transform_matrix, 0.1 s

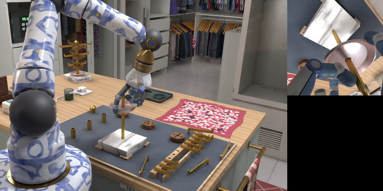R 432 -28 173, -5 26 -96, -16 95 27, 80, tips 0 23 107, 54 28 148, -53 28 149. Base. Camera -376 -604 572, 79 51 -34, 55 -83 3
matrix: -0.986 -0.158 -0.045 0.432 -0.164 0.951 0.262 -0.028 0.002 0.266 -0.964 0.173; gripper: 0.080; thumb: 0.000 0.023 0.107; index: 0.054 0.028 0.148; middle: -0.053 0.028 0.149
base: 0.000 0.000 0.000

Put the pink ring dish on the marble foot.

matrix: -0.987 -0.158 -0.043 0.432 -0.164 0.952 0.260 -0.028 -0.001 0.264 -0.965 0.140; gripper: 0.065; thumb: 0.000 0.024 0.108; index: 0.041 0.026 0.149; middle: -0.040 0.025 0.149
